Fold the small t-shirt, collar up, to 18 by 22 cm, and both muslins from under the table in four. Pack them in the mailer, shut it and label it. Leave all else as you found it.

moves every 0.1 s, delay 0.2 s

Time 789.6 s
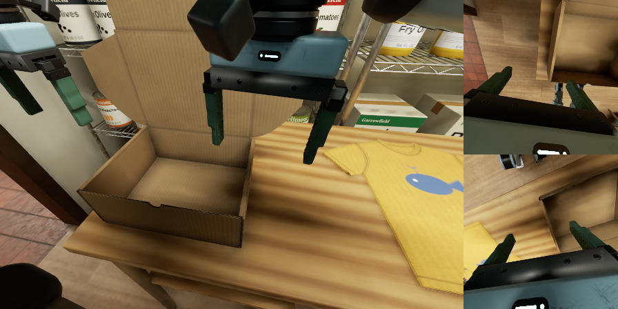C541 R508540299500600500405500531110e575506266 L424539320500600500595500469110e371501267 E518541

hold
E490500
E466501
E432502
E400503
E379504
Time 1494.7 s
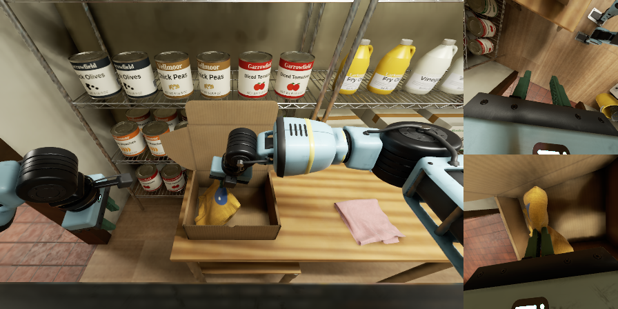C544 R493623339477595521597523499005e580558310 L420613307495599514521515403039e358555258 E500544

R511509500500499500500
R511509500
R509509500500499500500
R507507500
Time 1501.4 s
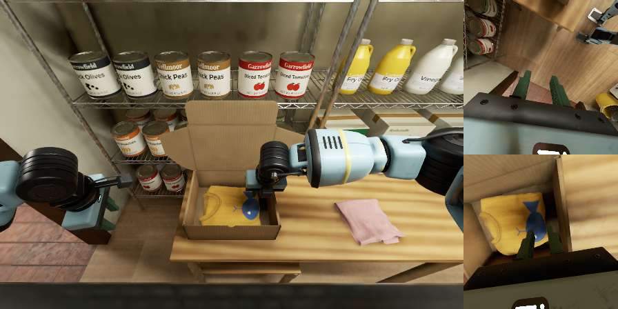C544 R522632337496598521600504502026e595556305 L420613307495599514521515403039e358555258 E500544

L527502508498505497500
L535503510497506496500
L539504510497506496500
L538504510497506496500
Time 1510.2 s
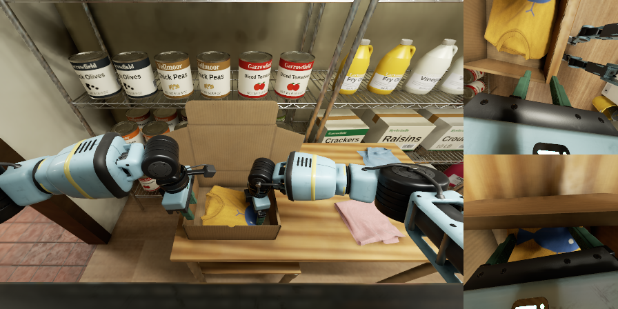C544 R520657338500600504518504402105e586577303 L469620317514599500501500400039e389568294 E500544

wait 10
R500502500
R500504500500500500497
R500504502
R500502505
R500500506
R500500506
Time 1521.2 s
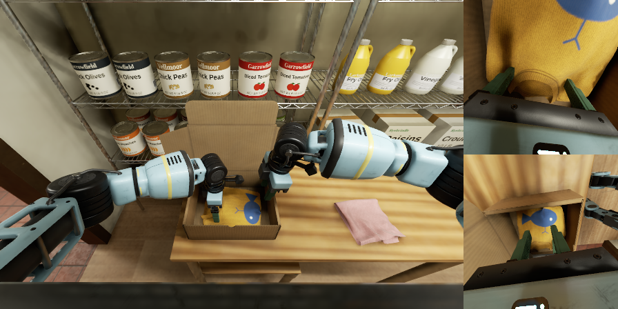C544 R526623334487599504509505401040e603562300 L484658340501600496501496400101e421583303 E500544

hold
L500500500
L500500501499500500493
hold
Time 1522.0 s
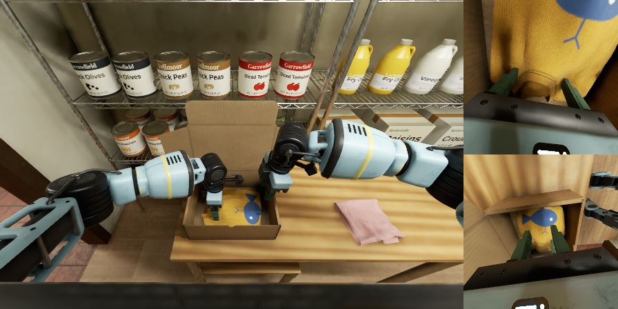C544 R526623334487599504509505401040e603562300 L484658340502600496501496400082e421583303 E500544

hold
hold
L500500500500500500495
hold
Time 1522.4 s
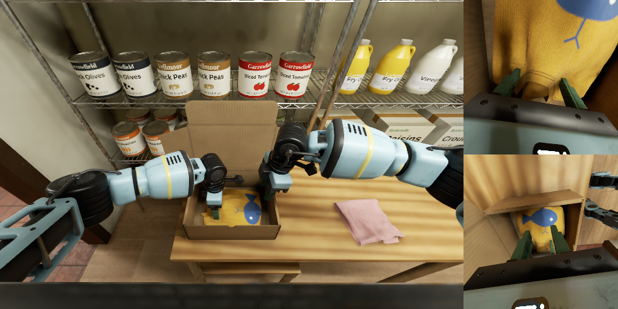C544 R526623334487599504509505401040e603562300 L484658340502600496501496400079e421583303 E500544

hold
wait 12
L500496500
L500491500
L500484500
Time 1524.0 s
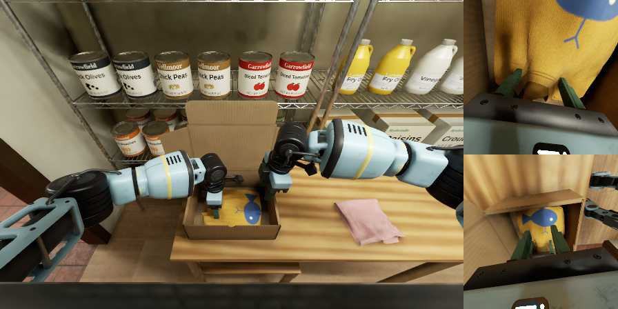C544 R526623334487599504509505401040e603562300 L484657340502600496501496400074e421583303 E500544

L500480500
L500478500500500499500
L499479499501500499496
L498479498501500498500
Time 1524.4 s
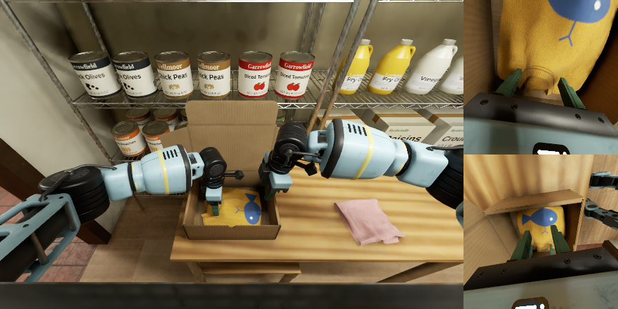C544 R526623334487599504509505401040e603562300 L484649340502600496501496400074e418579304 E500544

L497479497502500498496
L496480495502500498500
L495480494502500497494
L494480494501499497500
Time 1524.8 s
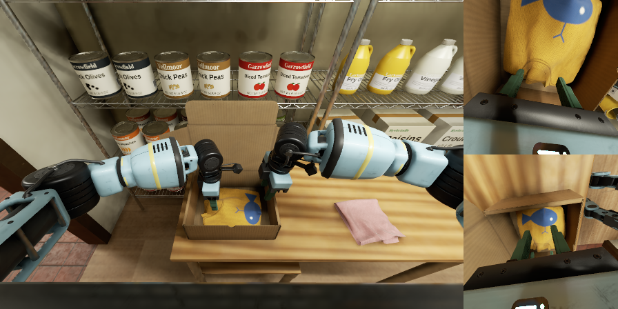C544 R526623334487599504509505401040e603562300 L483640339505600499501499400066e413576303 E500544

L493481494500499497493
L493481493500499496500e483491497
L492481493500499495493e482491495
L491482493499498495500e481493494
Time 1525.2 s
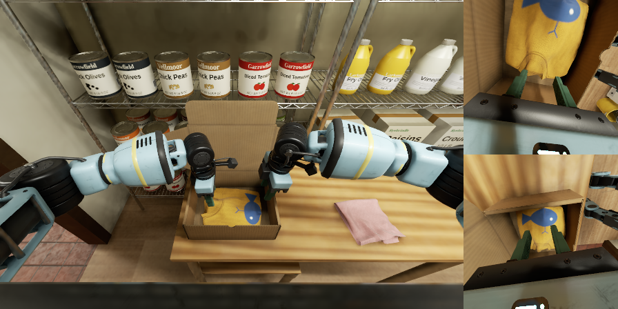C544 R526623334487599504509505401040e603562300 L480632336510599500502500400053e406573302 E500544

L490483493499498496496
L492488493499499497500
L494490495500500498500
L497495497
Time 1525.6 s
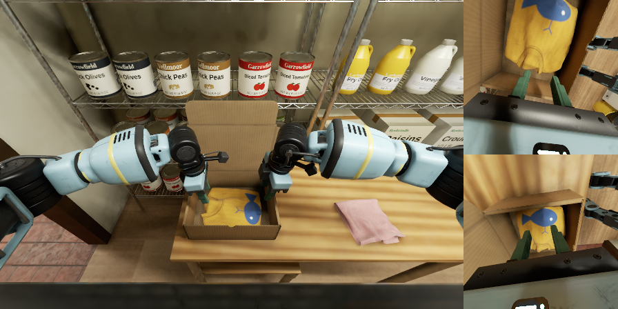C544 R526623334487599504509505401040e603562300 L476624333516599500504499400042e399570299 E500544

L499498499500500499500
L500500501
hold
hold
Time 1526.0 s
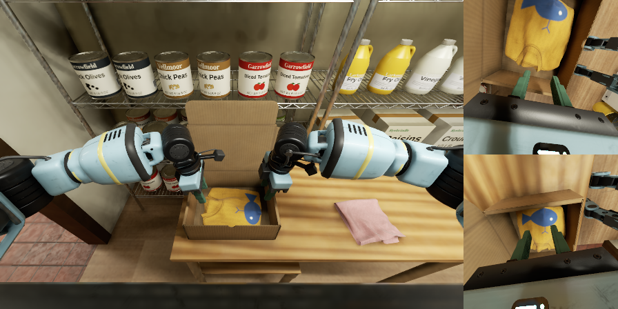C544 R526623334487599504509505401040e603562300 L475623332518598500504500400042e397570299 E500544

B500499500
B500496500
B500493500
B501490500
B501487500
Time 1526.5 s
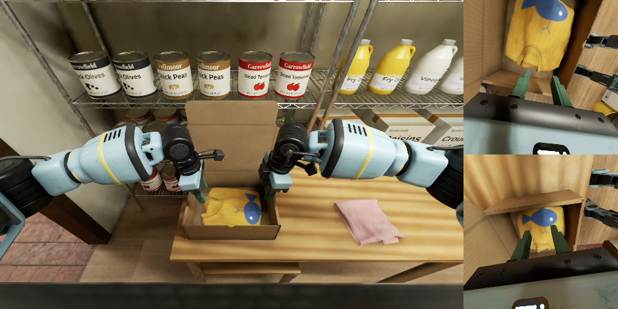C544 R526623334487599504509505401040e604562300 L476623333518598500504499400042e398570299 E500544

B501484500
B501482500
B501480500
B501477500
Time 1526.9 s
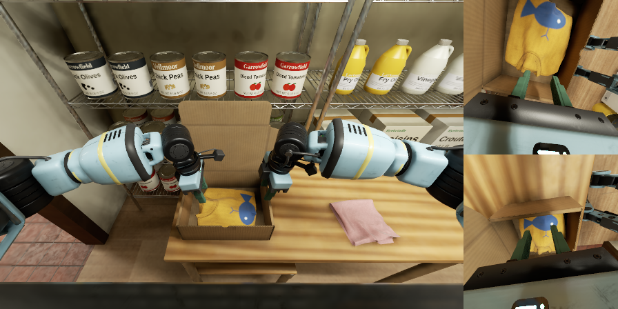C544 R526623334487599504509505401040e604562300 L476623333518598500504499400042e398570299 E500544

B501474500
B501472500
B501471500
B502469500
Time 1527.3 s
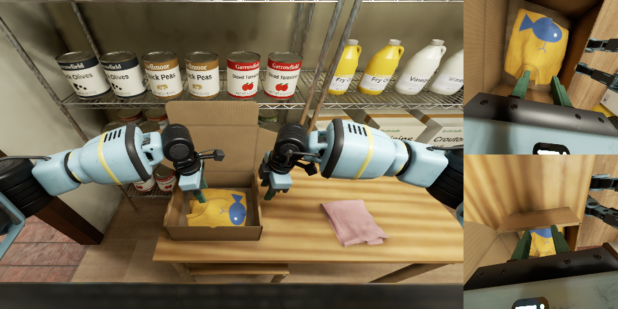C544 R526623334487599504509505401040e605562300 L476623333518598500504499400042e399570299 E500544

B502467500
B502465500
B501464500
B502462500
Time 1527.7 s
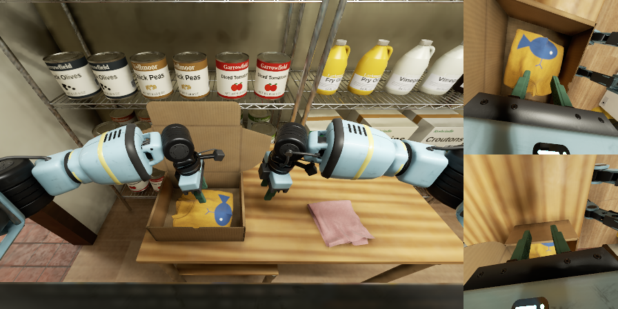C544 R526623334487599504509505401040e605562300 L476623333518598500504499400042e399570299 E500544

L500500499 B502461501
B502461501
B502461500
B502460500
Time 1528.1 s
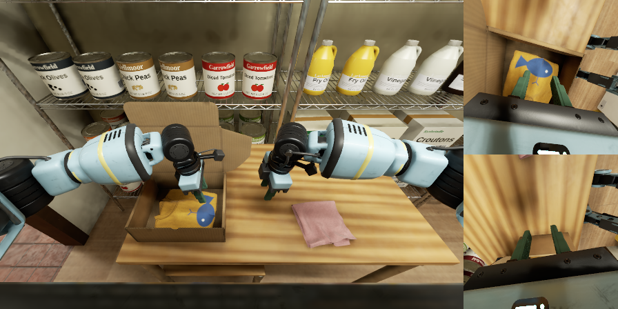C544 R526623334487599504509505401040e605562300 L475623332518598500504499400042e399570299 E500544

B502460500
B502459500
B502460500
B502461500
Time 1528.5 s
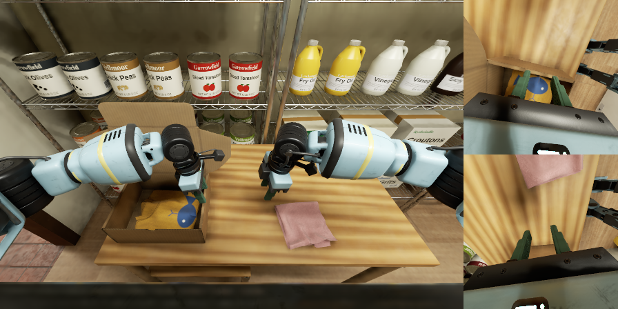C544 R526623334487599504509505401040e605562300 L475623332518598500504499400042e399570299 E500544

B502461500
B501462500
B501463500
B502464500
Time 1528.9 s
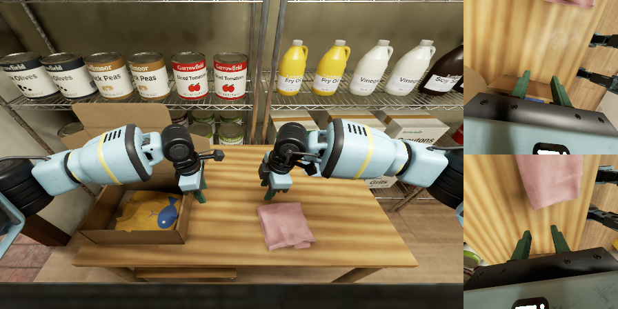C544 R526623334487599504509505401040e605562300 L475623332518598500504499400042e399570299 E500544

B502465500
B502467500
B502469500
B501471500
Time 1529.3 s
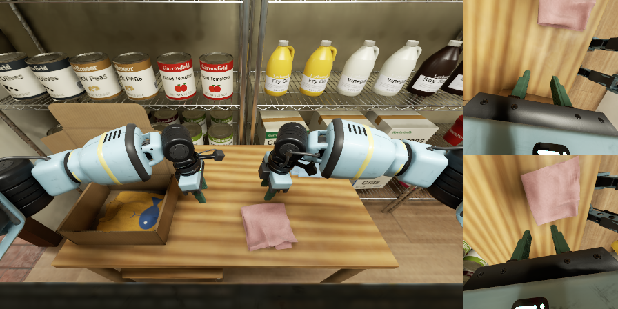C544 R526623334487599504509505401040e604562300 L475623332518598500504499400042e398570299 E500544

B501473500
B501476500
B501478500
B501480500
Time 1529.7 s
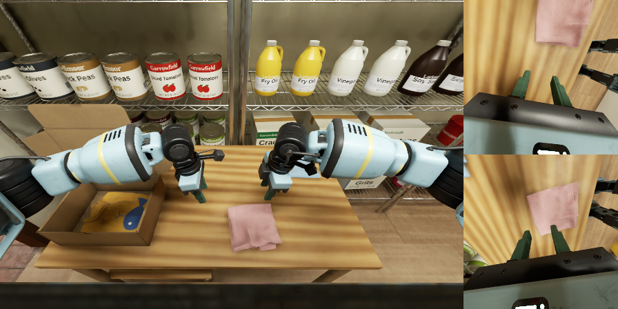C544 R526623334487599504509505401040e604562300 L475623332518598500504499400042e398570299 E500544

B501483501
B501486500
B501488500
B500491500
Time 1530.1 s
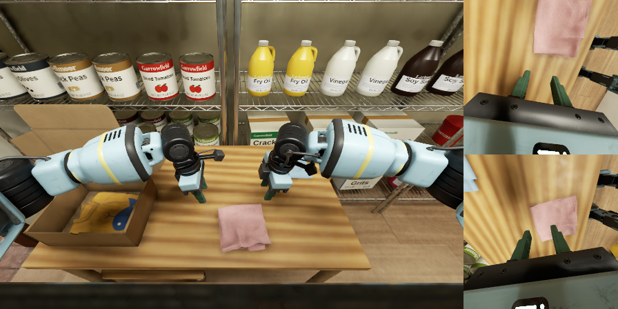C544 R525623334487599504509505401040e603562300 L475623332517598500504499400042e397570299 E500544

B500494500
B500497500
hold
hold
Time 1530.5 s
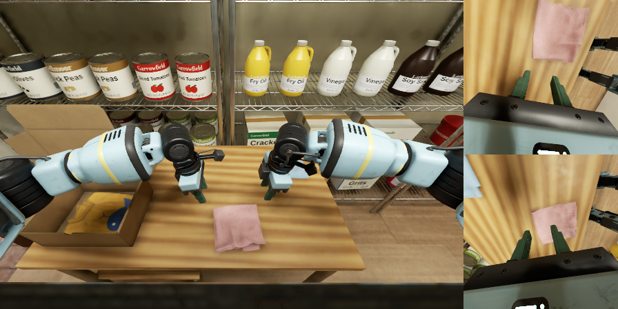C544 R526623334487599504509505401040e603562300 L475623332518598500504499400042e397570299 E500544

hold
hold
hold
R497506502499500501500 L504506502
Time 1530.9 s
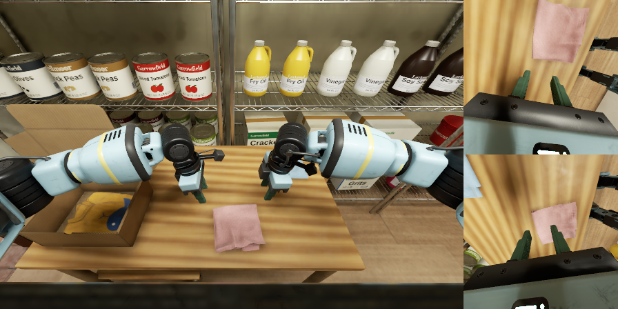C544 R526623334487599504509505401040e603562300 L475623332518598500504499400042e397570299 E500544

R493512505498500501500 L508512504499499499500
R490520508497500502500 L512520505499498499500
R488525510497500503503 L514525507499498499500
R488529509497500503500 L514529506499498499500
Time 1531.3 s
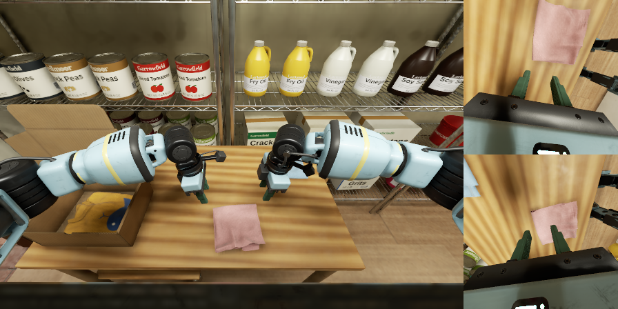C544 R524627336485599502509503400040e600565301 L478627334518598499505498400042e400573299 E500544

R488528508497500503500 L513529506499498498500
R489528506497500503500 L511529504
R491530504497500502500 L510529504500498499500
R493531503498500501500 L508530503499498499500
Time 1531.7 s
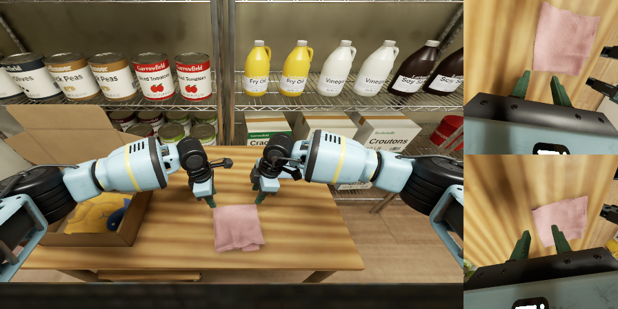C544 R519639339481598497509498400043e593572302 L483639336520598498508497400042e406579300 E500544

R493530502498499500500 L506530502499498500500
R495525502499499500500 L504525501499499500500
R497518501 L503518500
R499509500 L501509501
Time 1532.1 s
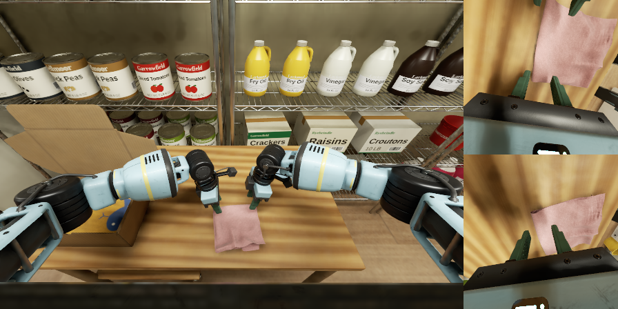C544 R515652340480598493510495401043e587579302 L487652337521598497510495401042e411585299 E500544

hold
R500500500500500500500 L500500500
hold
R500501500
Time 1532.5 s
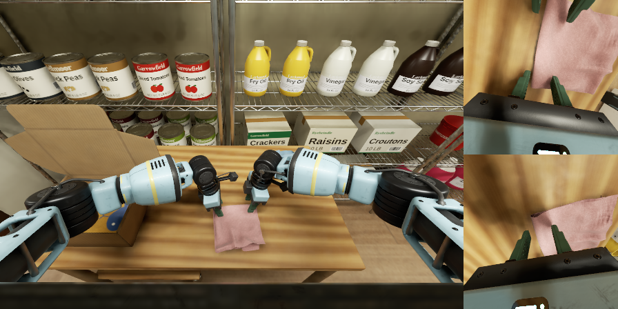C544 R515655340480598493511495401043e587580302 L487655337521598497510495401042e412586298 E500544

R500504500 L500503500
R500508500 L500507500
R500511500 L500510500e502501500
R500510500 L500509500
hold
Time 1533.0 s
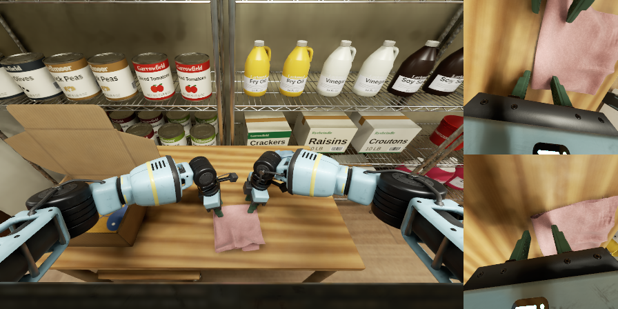C544 R515658340480598493511495401043e586582302 L487657337521598497510495401042e413587298 E500544

R500502500 L500502500
hold
L500500500
hold
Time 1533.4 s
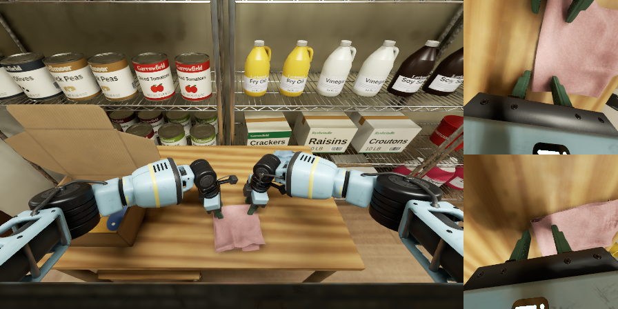C544 R515660341480598493511495401043e585582301 L487659337521598497510495401042e413587298 E500544

R500501500 L500502500
R500503500 L500504500
R500504500 L500504500
R500504500 L500504500
R500504500 L500505500
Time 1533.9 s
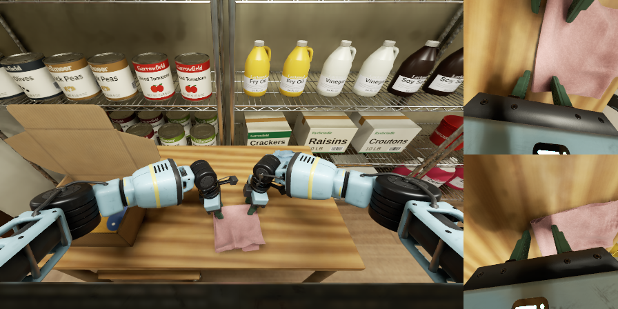C544 R515661341480598493511495401042e585583301 L487660338521598497510495401042e413588298 E500544

R500505500
hold
hold
R500504500
R500503500 L500504500
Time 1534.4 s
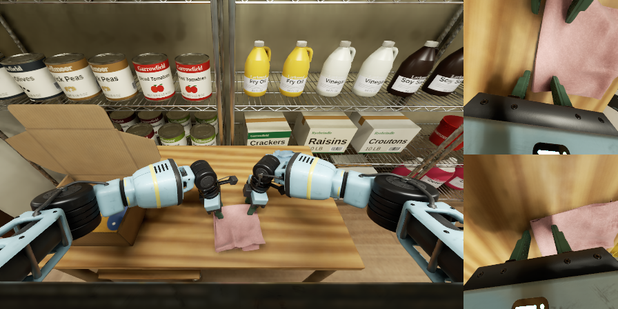C544 R515661341480598493511495401042e584583302 L487660338521598498510495401042e413588299 E500544

hold
hold
R500503498500500500491 L500504499499500500491
R501503496 L500503497
R501503495500500500485 L501503494500500500491
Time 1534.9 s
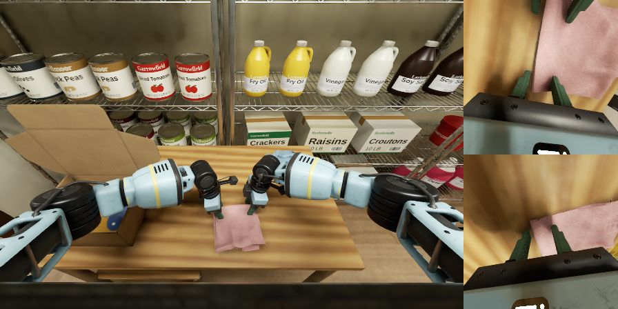C544 R515661341480598493511495401043e585583302 L487660338521598498510495401041e413588298 E500544

R501503495 L501503494
R501503495500500500490 L500504494500500500490
R501504494 L500504494
R502504496 L499504496
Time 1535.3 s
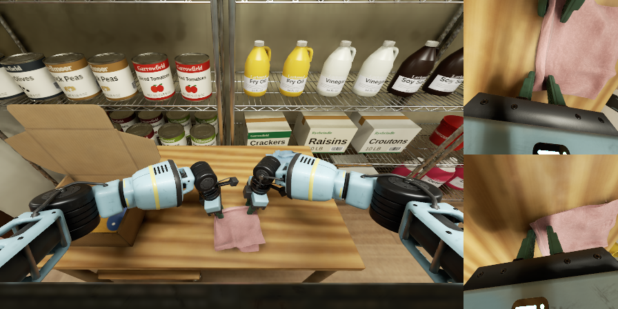C544 R515661339480598492511494401019e586583301 L488660336521598497511495401020e413588298 E500544

hold
hold
hold
R502504497500500500492 L499504497499500500492
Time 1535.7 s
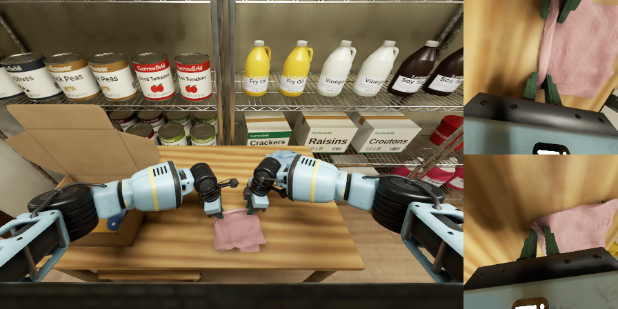C544 R515661338480598493511495401016e587583301 L488660335521598498510495401016e412588298 E500544

R502504496 L499504495
R502503495500500499494 L499504495500500501493
R502504495500500499495 L499504495500500501494
L499504496499500500495
hold
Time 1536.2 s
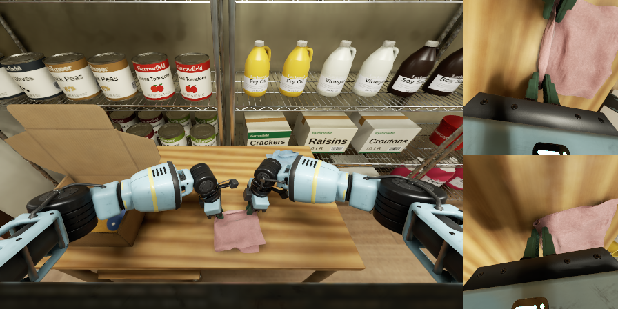C544 R515660336480598493511495401007e588583300 L488660334521598498511495401008e412588297 E500544

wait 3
R502503499
R502502499 L499503498
R502502499 L499502498
R502501499 L499501499500500501500
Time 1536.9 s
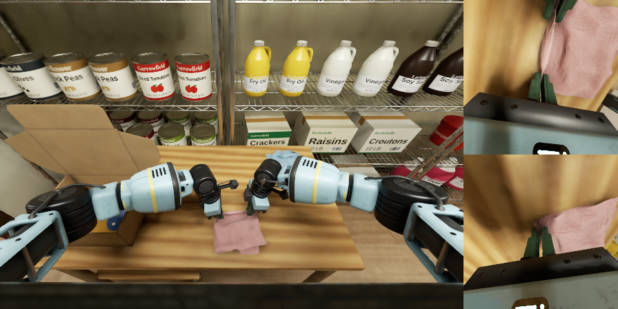C544 R515660336479598493511495401007e588583300 L488660333522598497511495401005e411589297 E500544

R502500499
L499500500
R502501500500500500490
hold
